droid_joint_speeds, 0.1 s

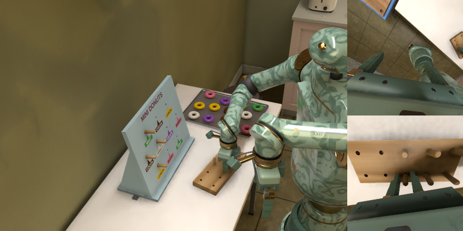R joints 52 36 -74 112 88 -112 130, 378 -138 38, 0 -1 -100, -39 -92 0, 28. L joints 11 133 6 113 164 -99 51, 359 386 434, 0 0 -100, 0 -100 0, 110. Torso joints 325. Base. Camera 567 1164 1279, 1 -80 -60, -100 1 -4

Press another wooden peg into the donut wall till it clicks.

[0.01, -0.01, 0.00, -0.01, 0.01, -0.01, 0.00, 1.00, 0.00, 0.00, 0.00, 0.00, 0.00, 0.00, 0.00, 0.00, 0.000, 0.000, 0.000, 0.00]
